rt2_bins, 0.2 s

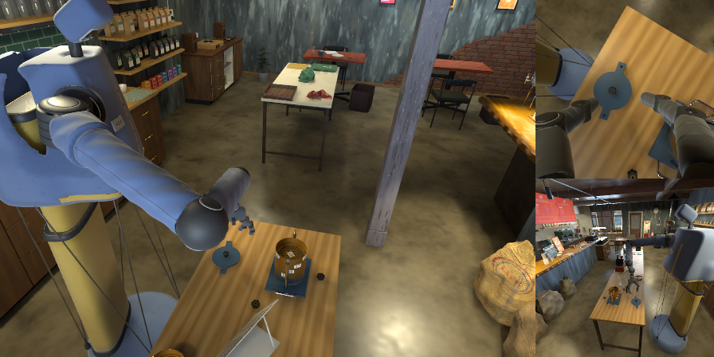R 549 -95 177, 0 28 -96, 99 14 4, 88, tips 0 -54 177, 15 35 179, -15 77 178. Base. Camera 585 -1206 1146, 8 84 -53, 100 -8 3

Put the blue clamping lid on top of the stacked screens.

0 109 137 100 114 129 151 120 128 131 128 128 128 128 128 128 128 128 128 128
